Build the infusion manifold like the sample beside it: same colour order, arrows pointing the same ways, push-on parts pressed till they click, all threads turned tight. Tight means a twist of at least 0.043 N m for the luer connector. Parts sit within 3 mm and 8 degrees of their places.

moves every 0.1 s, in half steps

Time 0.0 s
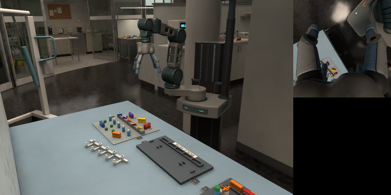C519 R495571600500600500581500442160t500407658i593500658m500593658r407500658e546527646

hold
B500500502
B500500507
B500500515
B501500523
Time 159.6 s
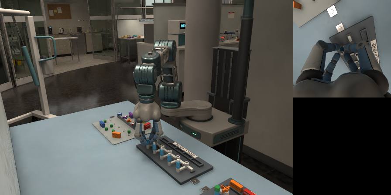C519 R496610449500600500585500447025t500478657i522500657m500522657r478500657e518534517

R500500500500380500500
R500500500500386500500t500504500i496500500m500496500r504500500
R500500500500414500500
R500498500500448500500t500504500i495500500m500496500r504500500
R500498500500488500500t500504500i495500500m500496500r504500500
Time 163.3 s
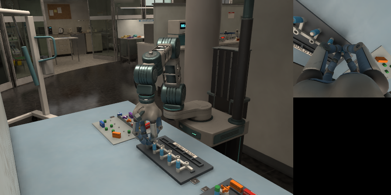C519 R496610449500600500454500589015t500484657i517500658m500517657r483500657e522530515

Rm500506500r494500501
Rt500497501i504500501r497500501
R500498500t500497501i501500500m500501500
R502492499
R500484500
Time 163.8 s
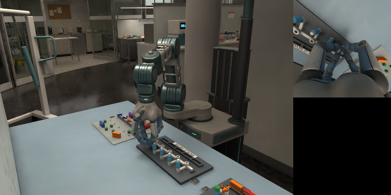C519 R496610449500600500454500589026t500478657i523500657m500522657r478500658e522530515

R500468500
R497456505500494500500t500504500i496500500m500496500r505500500
R487454527500474500500t500505500
R473460554500454500500t500505500i496500500m500496500r505500500
R464472574500436500500t500501500i499500500m500499500r503500499
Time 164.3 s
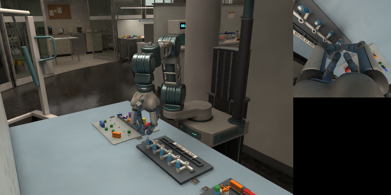C519 R494600454500600500440500580018t500481657i519500657m500519657r482500658e522529521

R463486578500426500500t500505498i492500497m500492497r509500496
R466496573502422499500t500502499i497500499m500497499r504500498
R467500569502422499500t500506497i491500496m500491496r509500496
R468500566500422500500t500498501i503500502m500503502r496500502
R469500564500420500500t500502500i497500499m500496499r503500499
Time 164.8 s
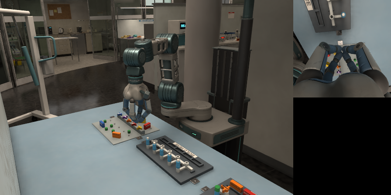C519 R485598473500600500403500523009t500486656i513500655m500513655r489500655e521527536

R471500561500420500500t500506497i490500495m500490495r510500495
R471500561502422499500t500499501i502500502m500502502r496500502
R471500561502422499500i505500503m500505502e493500544
R471500561500420500500
R469500564500420500500
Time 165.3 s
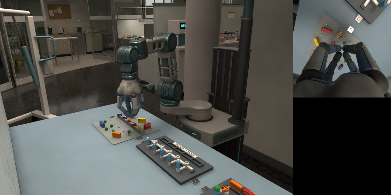C519 R478598488500600500408500460012t500484657i515500657m500515657r486500657e520527547

R468500566500422500500
R467500571500422500500
R465500576500422500500
R463502578500430500500
R464508574502440499500
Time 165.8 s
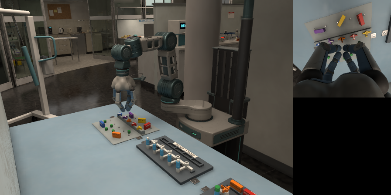C519 R468598508500600499461499408014t500484657i516500657m500517657r484500657e521527558

R473512556502460501500
R484516536501480502500
R495514516500492500500
R497510505
hold
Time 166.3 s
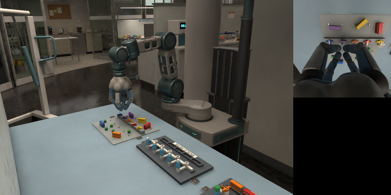C519 R464602517500600500480500402014t500484657i516500657m500517657r484500658e520527561

R500504500
R500502500
hold
hold
R511522507
